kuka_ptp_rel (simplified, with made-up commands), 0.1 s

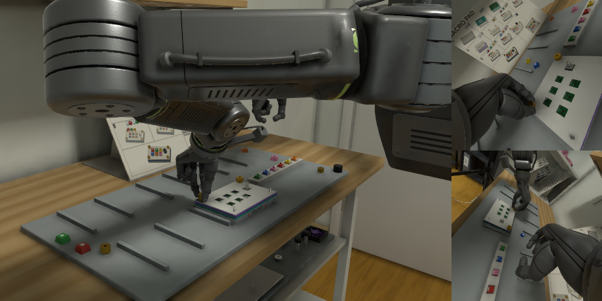R joints 112 57 -119 120 105 -39 -15, 441 -127 139, 0 0 -100, 34 94 0, 11, tips 15 23 90, 14 56 91, 6 36 62, -8 34 55, -18 33 50. L joints 92 53 -115 132 37 -55 73, 430 117 49, 0 0 -100, -90 44 0, 7, tips 12 -28 105, 20 -47 107, 5 -49 105, -8 -35 52, -19 -34 48. Torso joints 670. Base. Camera -41 673 361, 58 -76 -30, -79 -61 3

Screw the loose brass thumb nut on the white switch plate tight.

L: GRIP(0.6)
L: SET_index({index_x 0.1, index_y 1.3, index_z 0.1})
